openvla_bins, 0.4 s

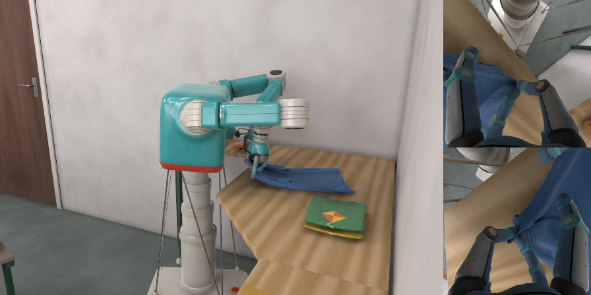R 136 92 1472, -12 95 29, 97 18 -16, 0, tips 0 -9 122, 76 0 121, 0 3 118, -75 0 122. L 133 40 1631, -13 94 30, -93 -22 31, 0, tips 0 8 122, 75 0 122, 0 -3 119, -83 0 119. Base. Camera 564, 0 -96 -28

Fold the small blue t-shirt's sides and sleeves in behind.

118 152 136 128 127 130 0 128 128 128 128 128 128 128 128 128 128 128 128 118 154 136 128 126 130 0 128 128 128 128 128 128 128 128 128 128 128 128 128 128 128
